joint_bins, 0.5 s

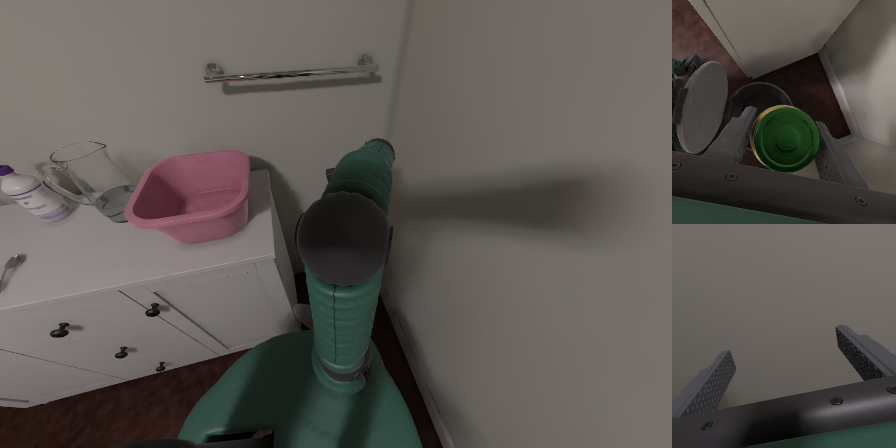R joints 99 26 -4 140 61 78 13, 235 -413 696, 92 21 -34, 22 -98 -2, 110. L joints 29 -4 -42 114 -22 68 -89, 82 540 799, -28 13 -95, 43 90 0, 59. Torso joints 315. Base. Head 86 47. Camera 36 79 1302, 5 68 -74, 100 -7 0

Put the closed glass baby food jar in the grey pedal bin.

128 128 128 128 128 128 128 255 140 166 121 179 156 45 115 118 128 128 128 128 128 128
